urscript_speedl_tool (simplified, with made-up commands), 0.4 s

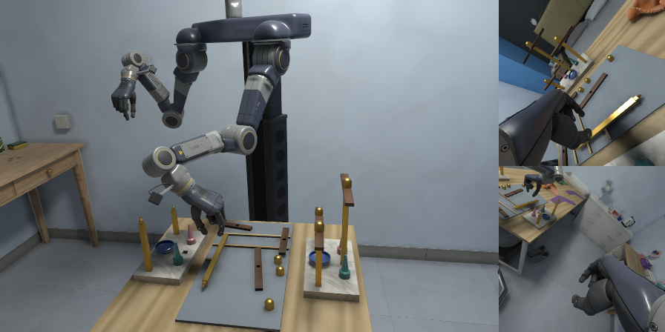R -495 278 1421, 0 100 1, -21 1 -98, 15, tips 15 26 124, 15 68 125, 6 43 74, -10 41 66, -21 39 59. L -127 495 853, 5 98 19, -97 0 23, 15, tips 15 -26 124, 15 -68 126, 6 -43 74, -10 -41 66, -21 -40 59. Base. Camera 605, -2 34 94, 100 5 0

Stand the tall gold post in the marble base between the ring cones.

right: speedl(in_tool([0.000, 0.001, 0.000, 0.00, 0.00, 0.00]), a=5)
right: rq_move(215)
right: set_thumb([0.000, 0.000, 0.000])
right: set_index([0.000, 0.000, 0.000])
right: set_middle([0.000, 0.000, 0.000])
right: set_ring([0.000, 0.000, 0.000])
right: set_little([0.000, 0.000, 0.000])
left: speedl(in_tool([0.014, -0.002, 0.078, -0.03, -0.11, -0.11]), a=5)
left: rq_move(215)
left: set_thumb([0.000, 0.000, 0.000])
left: set_index([0.000, 0.000, 0.000])
left: set_middle([0.000, 0.000, 0.000])
left: set_ring([0.000, 0.000, 0.000])
left: set_little([0.000, 0.000, 0.000])
set_base([0.000, 0.000, 0.000])
